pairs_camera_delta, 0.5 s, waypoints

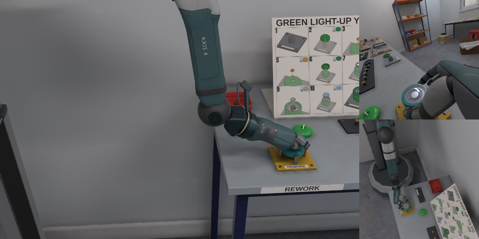R 286 52 966, 60 21 77, 68 38 -63, 34, tips 14 14 124, 15 79 125, 6 45 63. Camera 627, -2 -85 -53

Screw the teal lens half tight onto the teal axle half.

position x=+2 y=-2 z=+0 rotation rx=-15.5 ry=-16.2 rz=+4.7 grip=+12 thumb thumb_x=+0 thumb_y=-7 thumb_z=+0 index index_x=+0 index_y=+7 index_z=+0 middle middle_x=+0 middle_y=-1 middle_z=+5
